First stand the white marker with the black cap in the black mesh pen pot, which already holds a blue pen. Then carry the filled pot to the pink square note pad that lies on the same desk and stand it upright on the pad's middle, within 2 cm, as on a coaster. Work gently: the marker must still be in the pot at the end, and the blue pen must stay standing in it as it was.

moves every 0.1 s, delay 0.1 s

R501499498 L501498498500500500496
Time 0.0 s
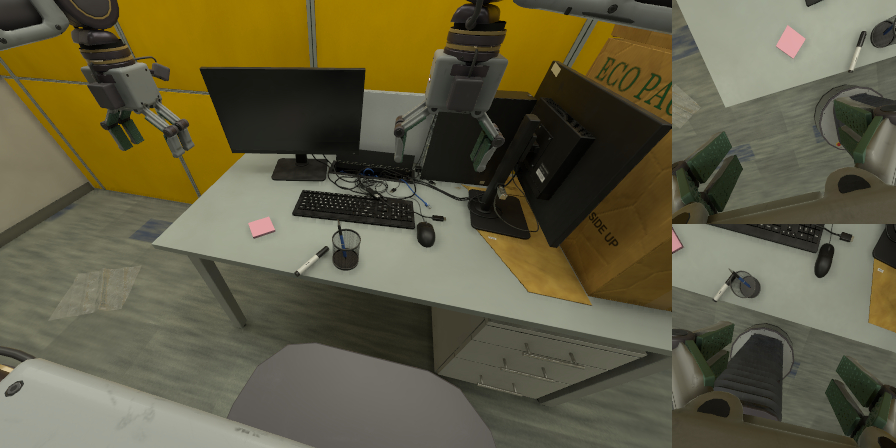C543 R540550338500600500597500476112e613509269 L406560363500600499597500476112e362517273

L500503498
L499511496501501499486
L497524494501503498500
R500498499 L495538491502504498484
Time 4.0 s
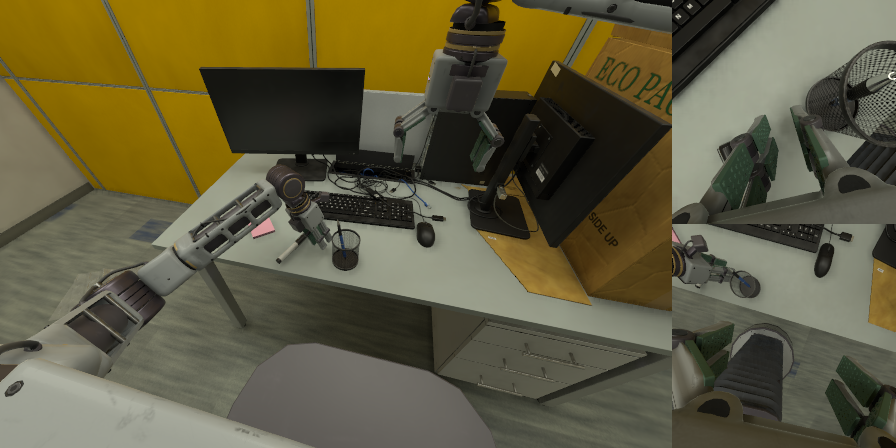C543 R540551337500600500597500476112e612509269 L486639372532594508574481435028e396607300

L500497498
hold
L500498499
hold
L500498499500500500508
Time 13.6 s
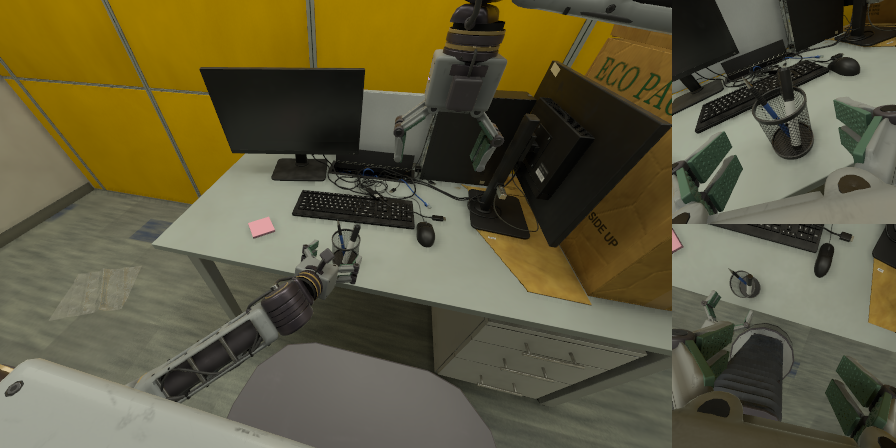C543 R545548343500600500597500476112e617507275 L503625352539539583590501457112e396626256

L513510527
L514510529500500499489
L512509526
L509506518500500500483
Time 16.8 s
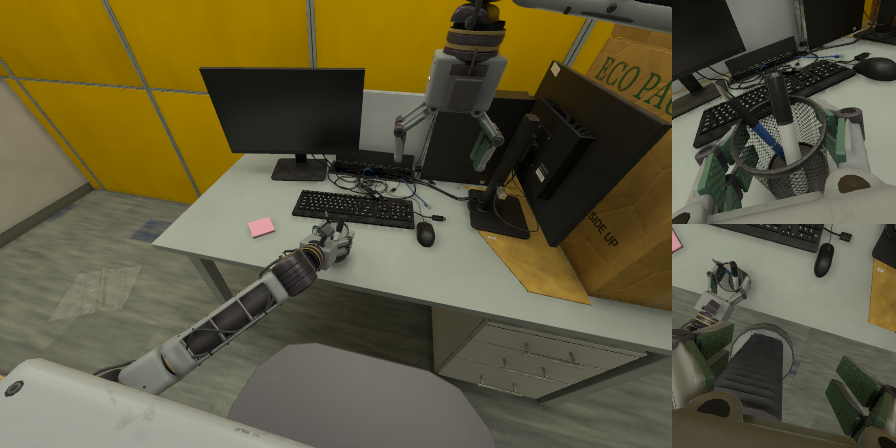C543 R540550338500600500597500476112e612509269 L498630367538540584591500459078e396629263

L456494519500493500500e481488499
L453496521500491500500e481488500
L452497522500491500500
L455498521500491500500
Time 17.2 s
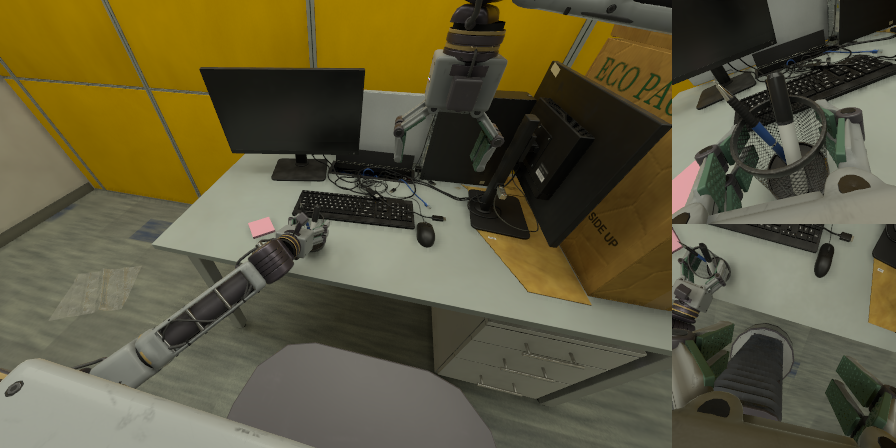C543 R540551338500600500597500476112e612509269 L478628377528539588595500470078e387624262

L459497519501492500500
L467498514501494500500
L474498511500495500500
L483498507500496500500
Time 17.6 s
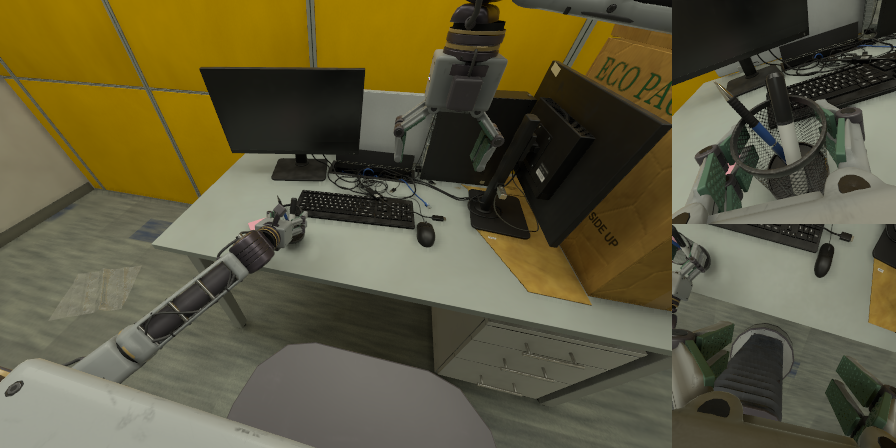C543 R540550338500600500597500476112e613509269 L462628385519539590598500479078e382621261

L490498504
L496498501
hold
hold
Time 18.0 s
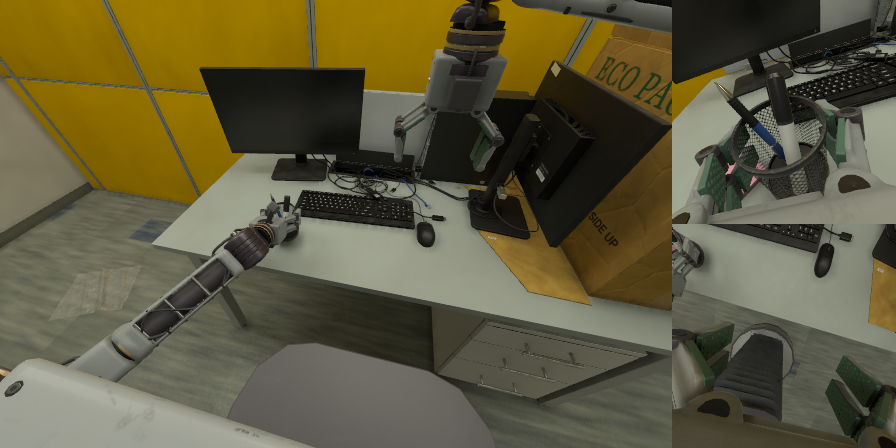C543 R540550338500600500597500476112e613509269 L458628386517539591598499482078e381620260

hold
hold
L502498498
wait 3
L497498500500499500500
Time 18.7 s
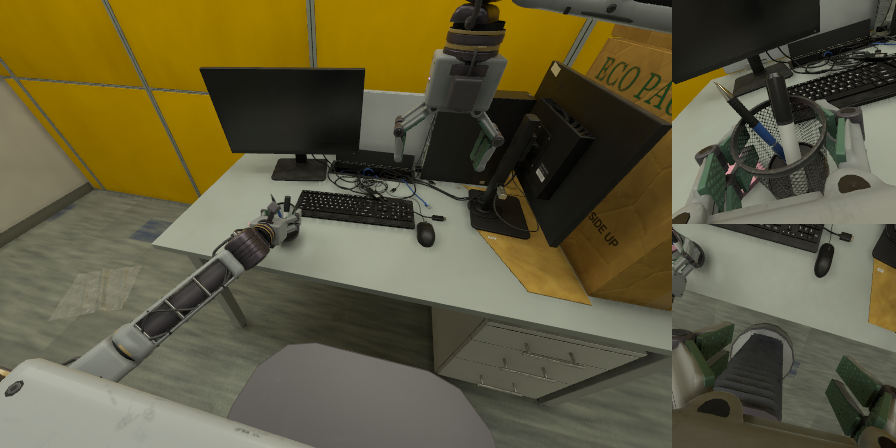C543 R540550338500600500597500476112e613509269 L458628386517539591598500482078e382620260

L493498502
L487498505500499500500
L482498508500498500500
L475498511500497501500e492492504
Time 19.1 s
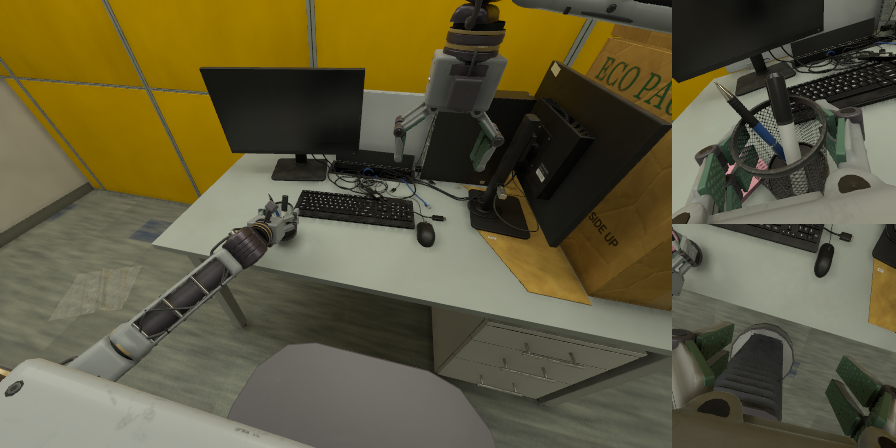C543 R540550338500600500597500476112e612509269 L456628387516539591599499483078e381619260

L471499513500496501500e491490504
L469499513500496500500
L471500512500497500500
L475501511500497500500
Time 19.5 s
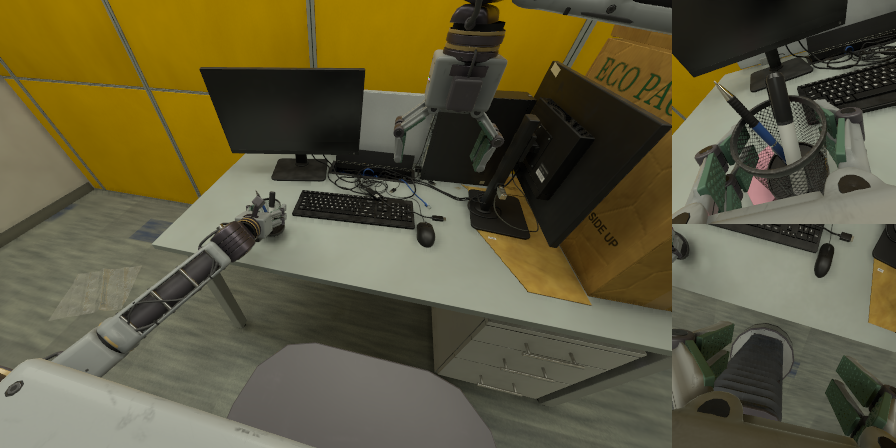C543 R540551338500600500597500476112e613509269 L444629393511539591599500488078e377616261

L480503509
L486504505
L491505502
L496504501
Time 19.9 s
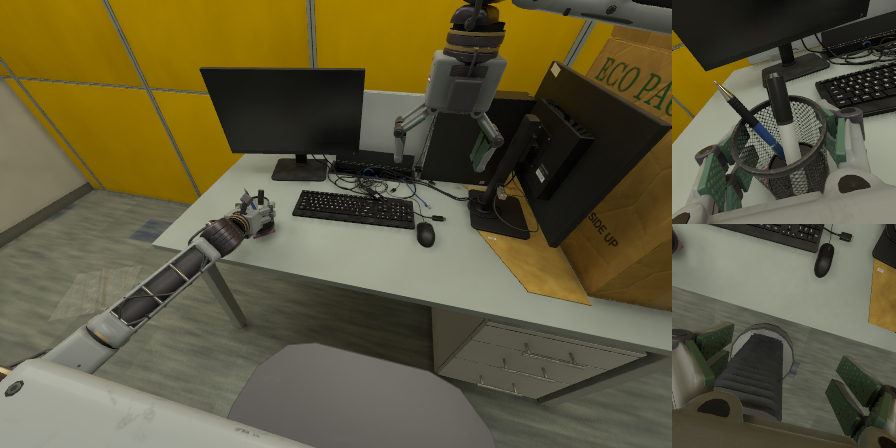C543 R540551338500600500597500476112e613509269 L435631397509540591600500490078e375614260

L499503500
hold
L501500498
hold
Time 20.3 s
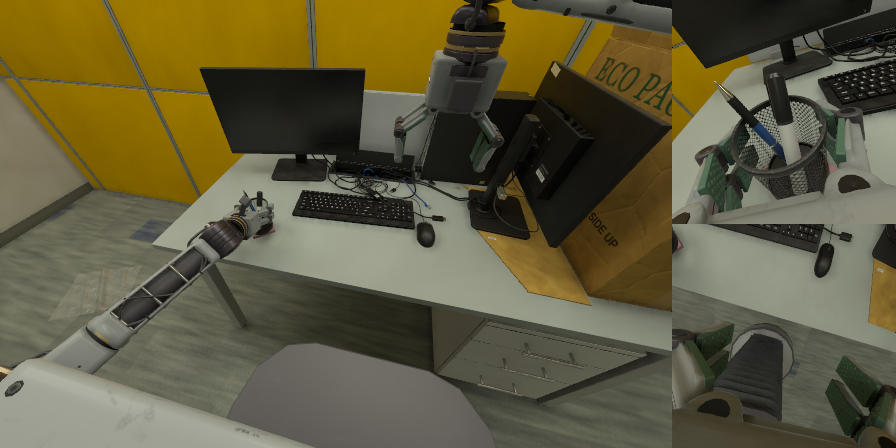C543 R540551338500600500597500476112e613509269 L434633398509539592600500490078e375614260

hold
L500498499500500500500
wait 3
L501498499500500500524
hold
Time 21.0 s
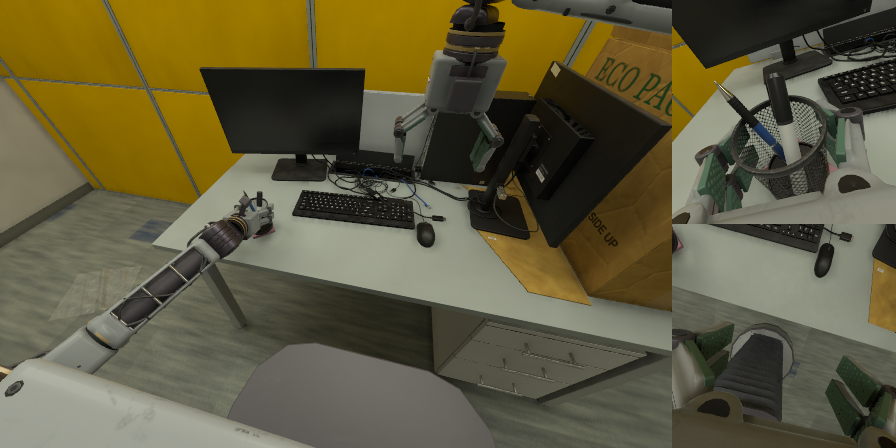C543 R540551338500600500597500476112e613509269 L434633398509539591600500490078e375614260

hold
hold
hold
hold
L500498498500500500504
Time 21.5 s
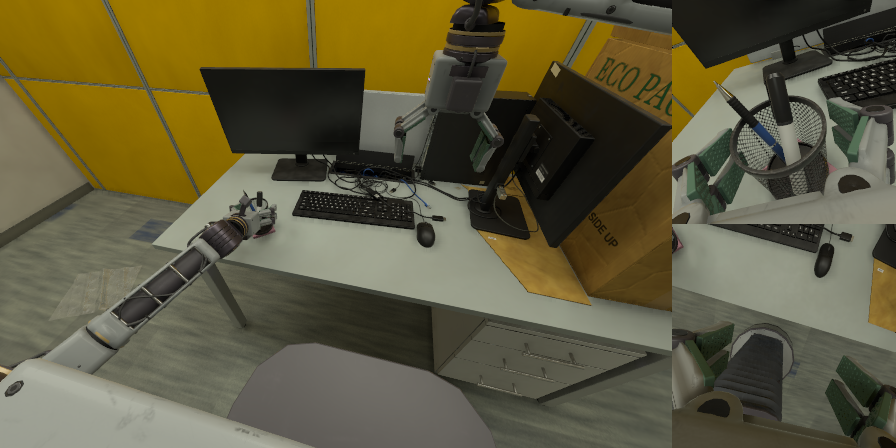C543 R540551338500600500597500476112e613509269 L434633398509540591600500490102e375614260

L500497495
L500494490500500500509
L500489482
L499485473
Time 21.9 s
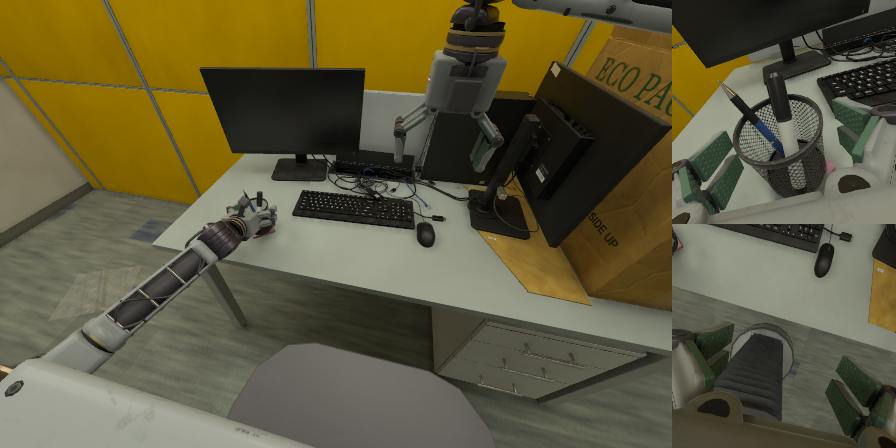C543 R540551338500600500597500476112e613509269 L434632396509540591600500490110e374614259

L498481465
L497478462
L497478463
L498481468e489488478
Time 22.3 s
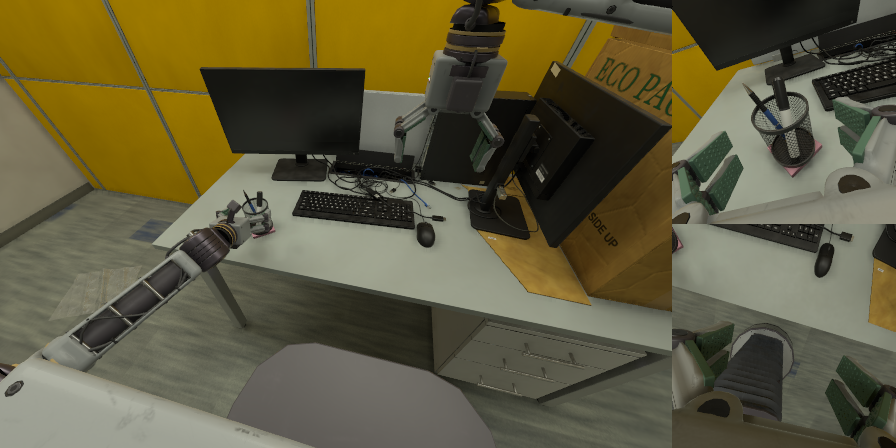C543 R540551338500600500597500476112e613509270 L432625383509540591600500490111e369610249

L499486477
L500491486
L500495493
hold
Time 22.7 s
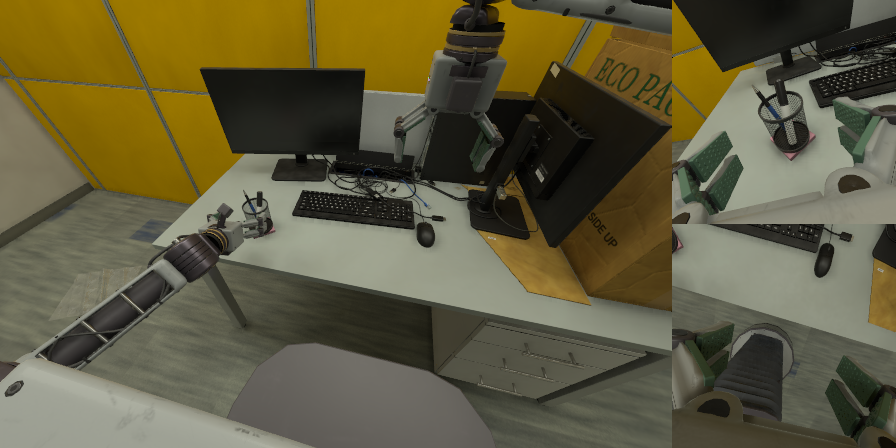C543 R545549343500600500597500476112e618507275 L436617378509540591600500491111e371604246

hold
hold
hold
hold
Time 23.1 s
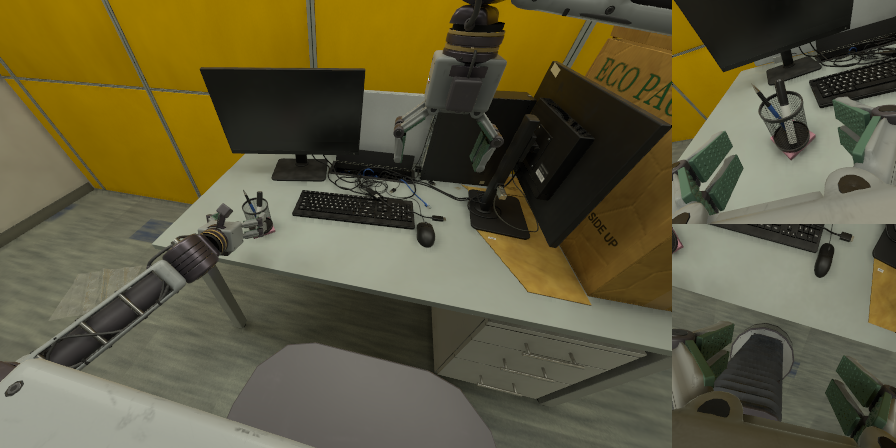C543 R545549343500600500597500476112e618507275 L436617378508540591600500491111e371604245

hold
hold
hold
hold
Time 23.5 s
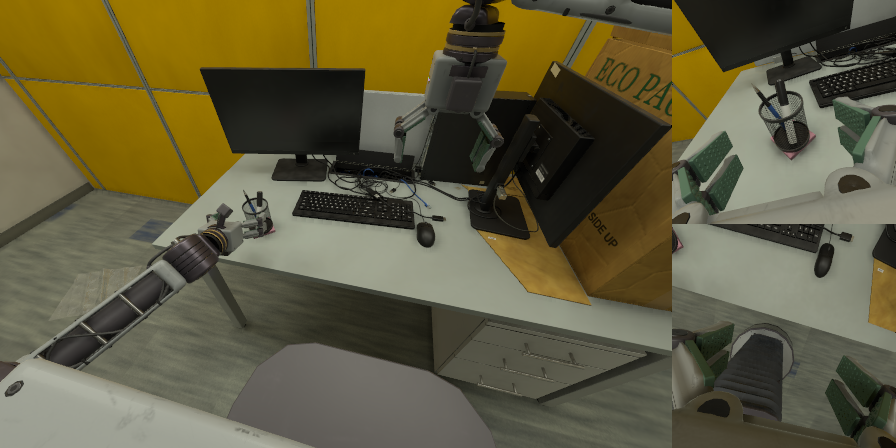C543 R545549343500600500597500476112e618507275 L436617378508540591600500491111e371604245

done
